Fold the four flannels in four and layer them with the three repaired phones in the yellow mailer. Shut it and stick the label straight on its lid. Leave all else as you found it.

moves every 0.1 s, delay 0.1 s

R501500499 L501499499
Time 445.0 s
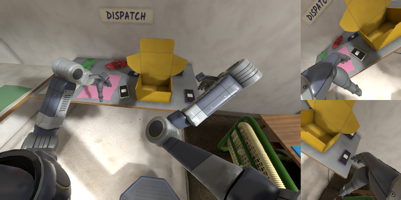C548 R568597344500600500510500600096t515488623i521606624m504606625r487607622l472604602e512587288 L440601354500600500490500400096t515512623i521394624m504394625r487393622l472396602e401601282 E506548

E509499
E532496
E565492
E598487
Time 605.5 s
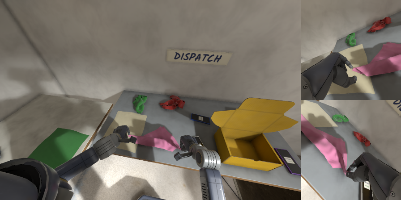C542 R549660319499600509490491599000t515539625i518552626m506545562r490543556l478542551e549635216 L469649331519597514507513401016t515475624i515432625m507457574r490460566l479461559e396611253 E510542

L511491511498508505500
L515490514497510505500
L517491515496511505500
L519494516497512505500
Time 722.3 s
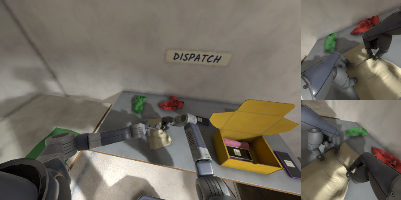C542 R524666355477597488452500588000t516537625i517551625m506545563r490543556l478542551e558628264 L500665349526597501505500400025t515481624i515426625m506456574r490461563l478461558e415605295 E510542

L500496500r500499501
L500496499t500498500r500499501
L500496499r500499501
L500496500r500499501
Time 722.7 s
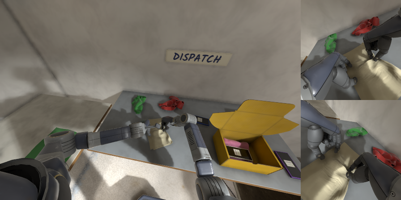C542 R524666355477597488452500588000t516537625i517551625m506545563r490543556l478542551e558628264 L500663349526597501505500400022t515479624i515427625m506456574r490460565l478461559e414603296 E510542

hold
Lr500500501
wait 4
L500500499
hold
L500500500
L500500500
hold
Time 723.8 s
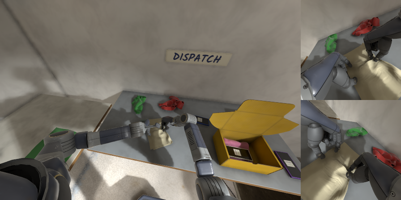C542 R524666355477597488452500588000t516537625i517551625m506545563r490543556l478542551e558628264 L500663350526597501505500400022t515479624i515427625m506456574r490460566l478461559e414603296 E510542

Lt500498500i500502500
L501500500500502501500t500496500i500504500r500500499l501500500
L502500501500505502500t500498500i500502500r500499500
L503500502500507504500t500496500i500503500r500500499
L504500502500508504500t500501500i499500500r500500501
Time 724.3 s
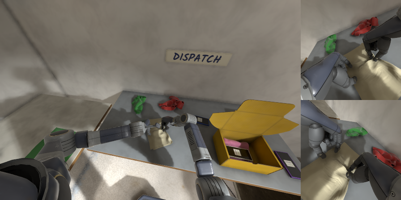C542 R524666355477597488452500588000t516537625i517551625m506545563r490543556l478542551e558628264 L500663350524597500500500400018t515476624i515430625m506456574r490460566l479461559e414601298 E510542

L503500502501509504500t500501500
L503501501501509504500i500499500
L502502501500509504500
L501504501500508504500e503489509
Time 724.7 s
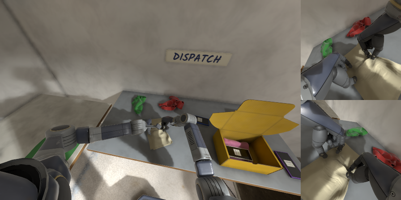C542 R524666355477597488452500588000t516537625i517551625m506545563r490543556l478542551e558628264 L501663351518598498488501401018t515477624i515430625m506456574r490460566l479461559e415598300 E510542

L501508499500506503500
L501510499
L500508499
hold
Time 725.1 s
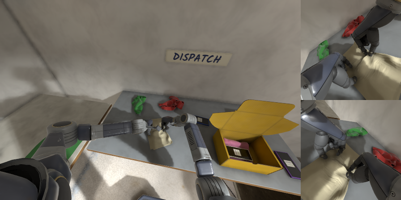C542 R524667355477597488452500588000t516537625i517551625m506545563r490543556l478542551e558628264 L501667351514599497479500402019t515477624i515430625m506456574r490460567l479461559e416596302 E510542

hold
Lt500496500i499504500
Li500504500
Li500505500
Lt500496500i500505500
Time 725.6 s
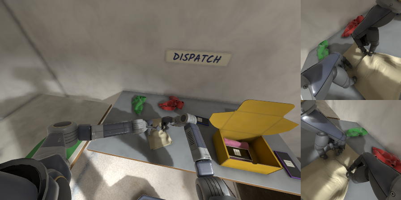C542 R524667356477597488452500588000t516537625i517551625m506545563r490543556l478542551e558628264 L501667351514599497479500402016t515476624i515432625m506456574r490460567l479461559e416596303 E510542

Lt500496500i500505500
Lt500496500i500506500
Lt500495500i501506500
Lt500495500i501506500
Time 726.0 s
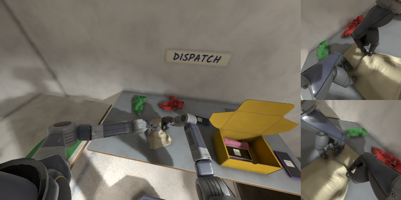C542 R524667356477597488452500588000t516537625i517551625m506545563r490543556l478542551e558628264 L502666351514599497479500402013t515474624i515436626m506456574r490460567l479461559e416596303 E510542

Lt500494500i501507500
Lt500494500i501507500
L500504499t500494499i501508499
Lt500493500i501509499
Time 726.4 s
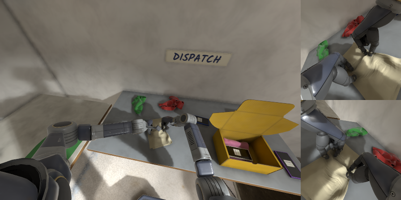C542 R524667356477597488452500588000t516537625i517551625m506545563r490543556l478542551e558628264 L502666351514599497479500402006t516470625i516442627m506456574r490460567l479461559e416596303 E510542

Lt500498499i501508498
hold
Li501504499
hold
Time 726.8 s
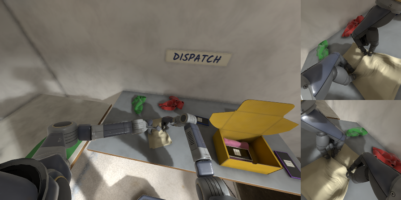C542 R524667356477597488452500588000t516537625i517551625m506545563r490543556l478542551e558628264 L502666351514599497479500402000t516468624i517450625m506456574r490460567l479461559e416596303 E510542

Lt499500500
Lt500497500i500501500r500500499
Lt500491498i500506498m500500498r500500498l500500499
Lt500487497i501509496m500500497r500500497l500500497
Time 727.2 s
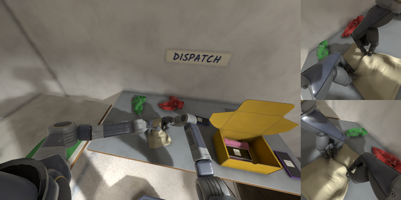C542 R524667356477597488452500588000t516537625i517551625m506545563r490543556l478542551e558628264 L502667351514599497479500402000t515469624i518452625m506456574r490460566l479461559e416596303 E510542

Li502509496r500500497
Lt501487497m500500497r500500497
Lm500500497r500500497l501499498
Lm500500497r500500497l501499498
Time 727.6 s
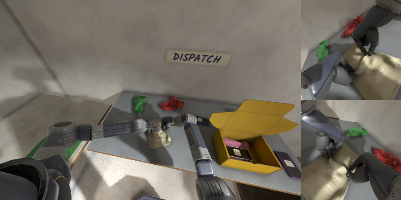C542 R524667356477597488452500588000t516537625i517551625m506545563r490543556l478542551e558628264 L502667351514599497479500402000t516467624i519452625m506456570r490460562l479460556e416596303 E510542

Lt500488497i500510496m500500497r500500497l501499498
Lm500500497r500500497l500500498
Lm500500497l500500498
Lt501488497i502511496m500500497r500499497l500500498
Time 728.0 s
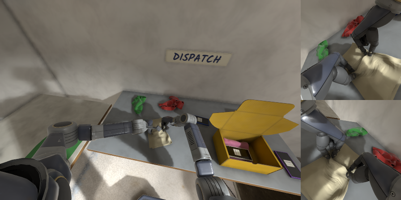C542 R524667356477597488452500588000t516537625i517551625m506545563r490543556l478542551e558628264 L502667351514599497479500402000t515466624i517452625m506456567r490460559l479460554e416596303 E510542

Lm500500497l500499498
L499503500m500499498
R501499499 L499500499m500499498r499499499
R501494499 L500495499l500499499
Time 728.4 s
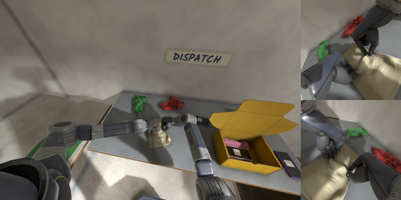C542 R524667356477597488452500588000t516537625i517551625m506545563r490543556l478542551e558628264 L502666351514599497479500402000t516466625i519452625m506455563r490459557l479459552e416596303 E510542

R501487499 L500489499r499498499
R501482498501499499500 L501482498
R500479498 L500479498e498489505
R500479499 L500479498e498487506
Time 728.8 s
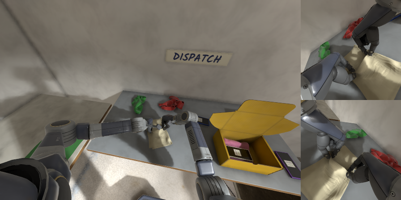C543 R524660355478597488451500587000t516537625i517551625m506545563r490543556l478542551e558628264 L502660350514599497479500402000t516466625i519451625m506455562r490457556l478458551e415593303 E510542

R500479499500499499500 L500479499
R501479499501499498500 L501479500500501500500
R501479499 L500479500
R500478498501500499500 L500479499500501500500
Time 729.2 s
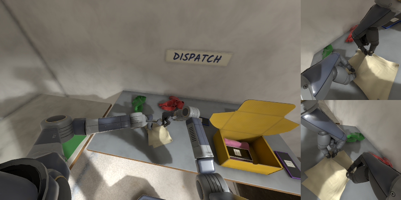C543 R524652355480597489451500587000t516537625i517551625m506545563r490543556l478542551e558627266 L502652351514599497479500402000t516466625i519451625m506455562r490457556l478458551e414590304 E510542

R500479498 L500479499500502500500e497486504
R500480497500500498500 L501480499500503501500e498485505
R501480495 L501480497500504501500e498486504
R501480493501501498500 L501481495500504501500e497487503
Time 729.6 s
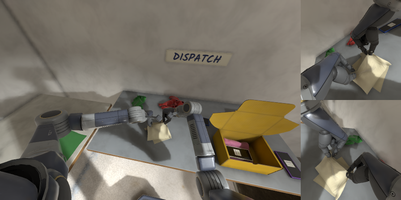C543 R524643354482598490451500587000t516537625i517551625m506545563r490543556l478542551e558625268 L502643350513599496475500403000t516466625i519451625m506455562r490457556l478458551e412584306 E510542

R501482491 L501482494501504501500e497488502
R501484490501501499500 L502483494501505501500
R502487491 L501486495500504500500
R502491493500501499500 L501491495500502500500
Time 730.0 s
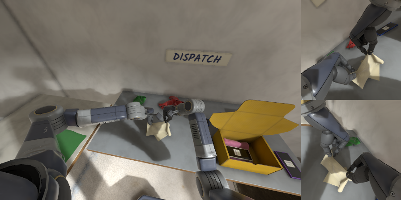C543 R525635351484598492452500588000t516537625i517551625m506545563r490543556l478542551e558625268 L502635349512599496469500405000t516466625i519451625m506455562r490457556l478458551e411579306 E510542

R501495496 L501495497500501500500
Rt501516495 Lt500488496
hold
hold
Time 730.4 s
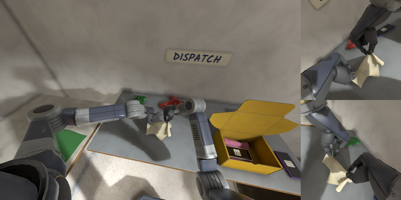C543 R525634350485598492453500588000t516538625i517551625m506545563r490543556l478542551e558625268 L502634348512599496468500405000t516466625i519451625m506455562r490457556l478458551e410578306 E510542

hold
hold
hold
hold
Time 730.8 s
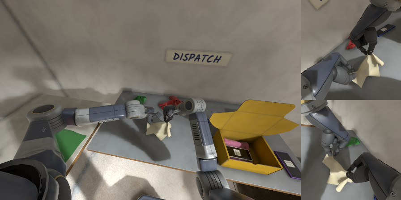C543 R525634350485598491453500588000t516538625i517552626m506545563r490543556l478542551e558625268 L502634348512599496468500405000t516466625i519452625m506455562r490457556l478458551e410578306 E510542

hold
hold
hold
hold
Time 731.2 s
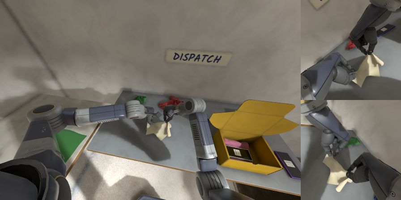C543 R525634350485598491453500588000t516538625i517552626m506545563r490543556l478542551e558625268 L502634348512599496468500405000t516466624i519452625m506455562r490457556l478458551e410578306 E510542

Rt500514495i502487495
R501498499t500504498i501498499m500499504r500499502l501499502
R501497499t499491499i499512500m500498508r500498506l501498505
R502496498t499485500i498519500m500499507r500498509l501498508 L500499499
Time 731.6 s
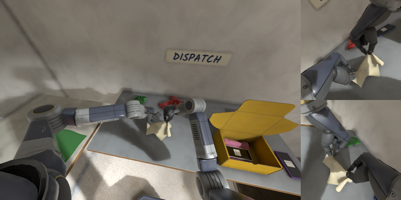C543 R525633350485598491453500588000t515537624i517553625m506544567r490541558l479541553e558625269 L502634348512599496468500405000t515466624i519452625m506455562r490457556l478458551e410578306 E510542

R504496498t499483500i498520499m500500505
R505496498t500490500i499512500 L501498499
R506496498i500504500m500500502r500500502 L502498500
R508495497501501500500m500500502l500500501 L502498500
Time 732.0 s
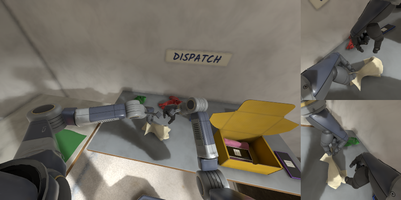C543 R527632349485598492453500588021t515522624i515572625m506544571r490540565l479539559e559625269 L502633348512599496468500405000t515466624i519452625m506455562r490457556l478458551e411577307 E510542

R510494495501503500500m500500502 L503498500500502501500
R514494492502504499500m500500502 L505497501501504501500
R520494487503506499500 L509496502501506501500
R526493481503507499500 L513495503501506502500
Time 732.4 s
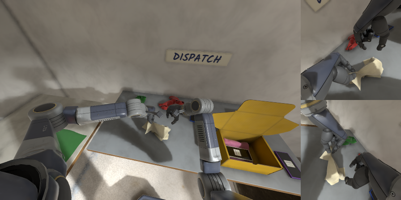C543 R534629346485599496459498591021t515522624i515572625m506543574r490540566l479539560e560627265 L505632349510599496462500407000t515466624i519452625m506455562r490457556l478458551e412576308 E510542

R531493476502508499500 L517494505501506502500
R533494473503508499500 L519495506501507502500e516492511
R532495472503507498500 L520496506501507501500e518492511
R529496473503507498500 L520496505501506501500
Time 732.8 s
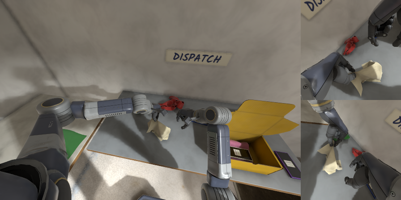C543 R547626336487599502470494595021t515522624i515572625m506543574r490540566l479539560e562631256 L512631352507600496453500412000t515466624i519452625m506455562r490457556l478458551e419573313 E510542

R525498476503508498500 L520498504501507502500
R522499478503508497500 L520500504501508502500
R520499479503508497500 L520502504502509501500
R518500479503508497500 L521503504502509501500
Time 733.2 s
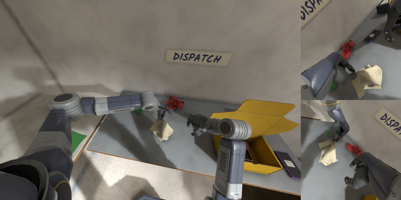C543 R558626326491599509481490598021t515522624i515572625m506543574r490540566l479539560e561634246 L521630354504600497443500418000t515466624i519452625m506455562r490457556l478458551e427572316 E510542

R516500479504508497500 L522505504502508502500
R515500480504507497500 L523506503502508502500e522500506
R513500482503506497500 L521506502501507501500e520499505
R510500485502506498500 L518506503501506501500
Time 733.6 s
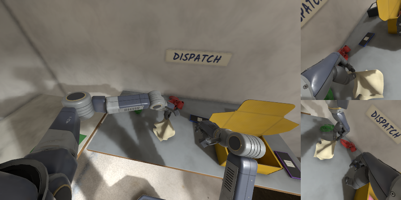C543 R565626318497599515491485598021t515522624i515572625m506543574r490540566l479539560e558636235 L531633356501600499434500425000t515466624i519452625m506455562r490457556l478458551e436572319 E510542

R507499488502505498500 L514505502501505501500
R504499491502503499500 L510503501501504500500
L505501500
R500500498
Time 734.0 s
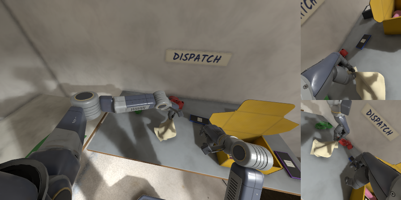C543 R567626315499598518496482598021t515522624i515572625m506543574r490540566l479539560e556636231 L535635357500600500429500429000t515466624i519452625m506455562r490457556l478458551e440573320 E510542

hold
hold
hold
hold
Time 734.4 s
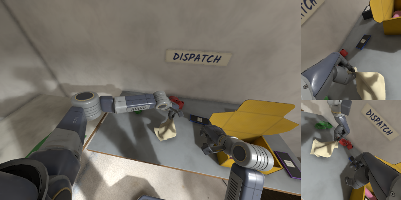C543 R567626315499598518496482598021t515522624i515572625m506543574r490540566l479539560e556636230 L535635358500600500429500429000t515466624i519452625m506455562r490457556l478458551e440573320 E510542

R499500499 L499499499
hold
hold
R499499499
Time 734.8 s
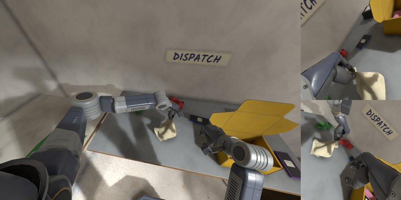C543 R567626315499598518496482598021t515522624i515572625m506543574r490540566l479539560e556636230 L535635358500600500429500429000t515466624i519452625m506455562r490457556l478458551e440573320 E510542

hold
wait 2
R496502496 L501498499500501500500
R492504493499499499500 L502497499
R488507489499497499500 L504496498500502500500
